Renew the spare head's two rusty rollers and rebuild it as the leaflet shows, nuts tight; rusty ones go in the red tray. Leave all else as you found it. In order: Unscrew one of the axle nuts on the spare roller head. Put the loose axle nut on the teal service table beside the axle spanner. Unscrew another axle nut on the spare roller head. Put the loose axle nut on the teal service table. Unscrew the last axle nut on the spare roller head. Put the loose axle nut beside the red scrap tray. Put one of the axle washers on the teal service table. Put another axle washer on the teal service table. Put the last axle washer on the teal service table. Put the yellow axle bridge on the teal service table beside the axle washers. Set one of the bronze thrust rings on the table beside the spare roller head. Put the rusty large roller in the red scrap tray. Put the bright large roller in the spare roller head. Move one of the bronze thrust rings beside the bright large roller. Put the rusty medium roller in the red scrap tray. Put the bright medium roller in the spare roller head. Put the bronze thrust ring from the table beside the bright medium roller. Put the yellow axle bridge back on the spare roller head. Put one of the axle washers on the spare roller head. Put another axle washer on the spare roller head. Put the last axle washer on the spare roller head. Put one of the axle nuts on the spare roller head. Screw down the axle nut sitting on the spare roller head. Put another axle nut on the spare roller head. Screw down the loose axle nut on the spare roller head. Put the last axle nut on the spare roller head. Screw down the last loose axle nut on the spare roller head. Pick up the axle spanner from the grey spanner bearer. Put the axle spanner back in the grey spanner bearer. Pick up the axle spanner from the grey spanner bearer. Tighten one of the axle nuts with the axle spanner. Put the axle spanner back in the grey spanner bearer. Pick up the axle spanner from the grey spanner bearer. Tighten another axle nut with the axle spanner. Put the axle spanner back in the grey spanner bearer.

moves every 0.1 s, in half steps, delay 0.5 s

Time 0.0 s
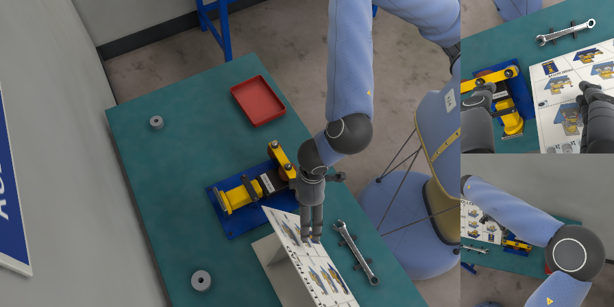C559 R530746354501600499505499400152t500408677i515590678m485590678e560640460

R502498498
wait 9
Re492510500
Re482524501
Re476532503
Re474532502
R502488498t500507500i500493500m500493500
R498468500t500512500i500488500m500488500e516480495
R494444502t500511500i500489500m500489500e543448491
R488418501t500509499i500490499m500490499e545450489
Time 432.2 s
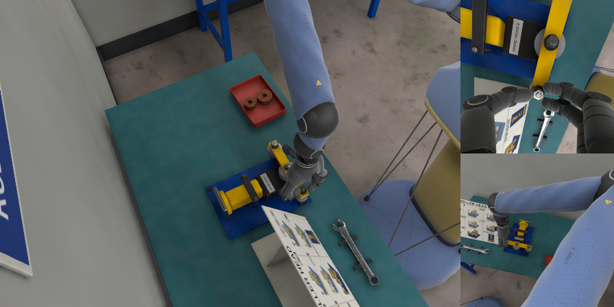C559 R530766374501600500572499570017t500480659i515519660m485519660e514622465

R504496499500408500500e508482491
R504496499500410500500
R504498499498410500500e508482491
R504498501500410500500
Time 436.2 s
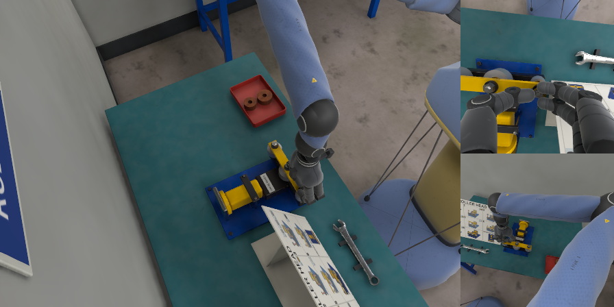C559 R531766375500600499527500404003t500485659i515509660m485511661e509640473

R503500496500590500500e495522505
R503500496500578500500t500504498i500497499m500494497e498510502
R503500496500546500500t500501500i500499500m500499500e500498500
R502500498500518500500t500499500i500501500m500501500e504482499
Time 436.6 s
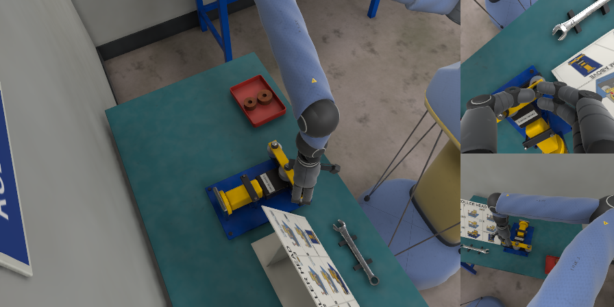C559 R531766375500600500459500409003t500484659i515509660m485511661e508643473

R502500498500506500500t500498500i500503500m500503500e505478497
Rt500496500i500505500m500505500e504482499
R502498498500500500500t500494500i500508500m500508500
Rt500493500i500509500
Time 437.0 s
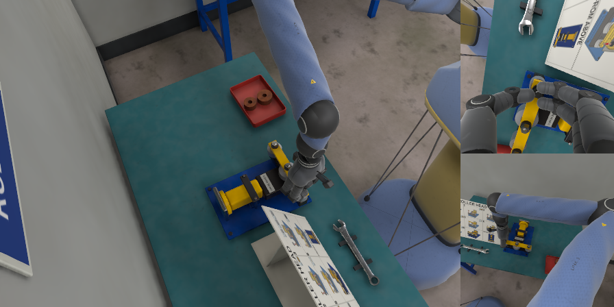C559 R531766375500600500417500444003t500484659i515508660m485511661e508645473

Rt500498500m500504499
Rt500501500
R502498498500488500500t500503500i500501500
R502498500500452500500
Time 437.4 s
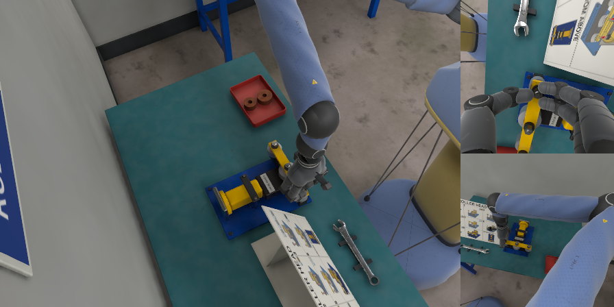C559 R531766375500600500415500447011t500480659i515513660m485515661e508641472

R502498500500422500500e502490500
R502498500500410500500
R502498500500408502500e504484499
R502498500500408502500
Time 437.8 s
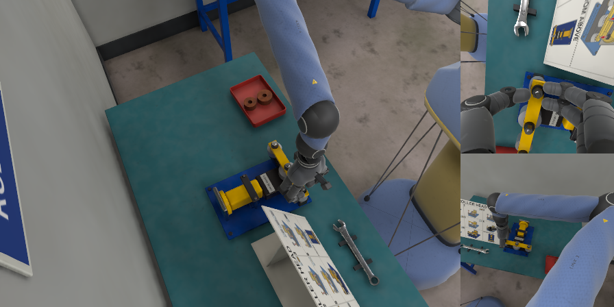C559 R531766375500600500418500443018t500479658i515519660m485519660e509641472

R502496498500408500500
R502498500502408500500e503488496
R500498500500408500500e507478495
R500498498500408500500
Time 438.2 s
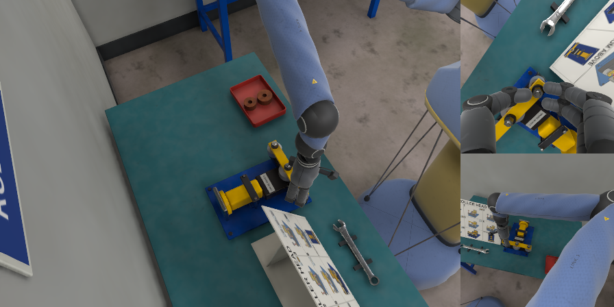C559 R531766375500600500469500405017t500480658i515519660m485519660e509637471

R500496498500408500500
R502496498500408500500e503488496
R502498498500408500500
R502498498500408500500e505482493
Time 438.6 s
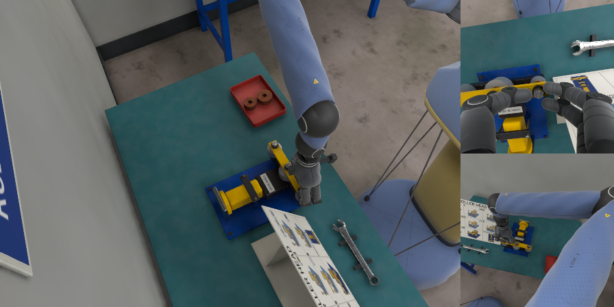C559 R531766375500600500538500408017t500480658i515519660m485519660e510633470

R502498498500408500500
R503496496500408502500e505482493
R502498498500408502500
R503496496500408500500e505484493
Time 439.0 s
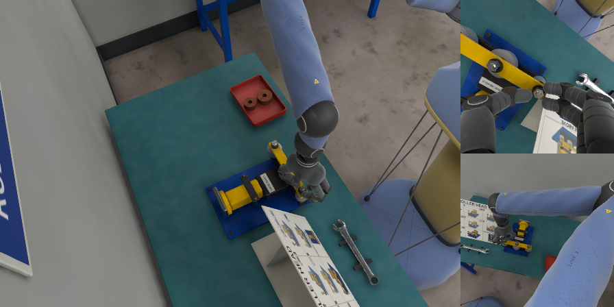C559 R531766375500600500589500455017t500480658i515519660m485519660e511630469

R502498498500410500500
R502498498500408500500e508482491
R505498497500408500500
R505496497500408500500e508480489
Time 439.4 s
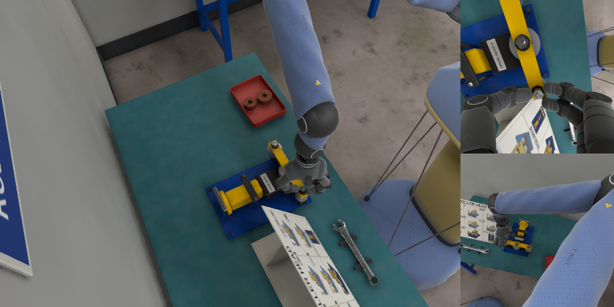C559 R531766375500600500597500525017t500480658i515519660m485519660e513625466

R504496499500408500500
R504498501500408500500e508482491
R504498499500410500500
R504496499500410500500e508480489
